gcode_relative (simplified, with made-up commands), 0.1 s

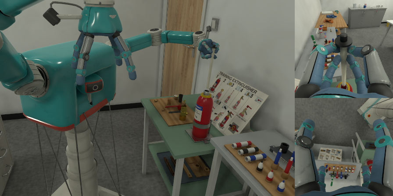R 421 -370 538, 0 0 -100, 0 100 0, 126, tips 0 -73 123, 72 0 123, 0 72 123, -72 0 123. L 576 305 455, 47 -87 -15, -57 -43 70, 16, tips 0 14 122, 15 0 122, 0 -15 122, -15 0 123. Base. Camera 682 -753 683, -34 84 -42, 92 39 4

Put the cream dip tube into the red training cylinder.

T2 G91 G1 X0.3 Y-0.3 Z-4.9 A0.2 B0.4 C0.0 S1.5
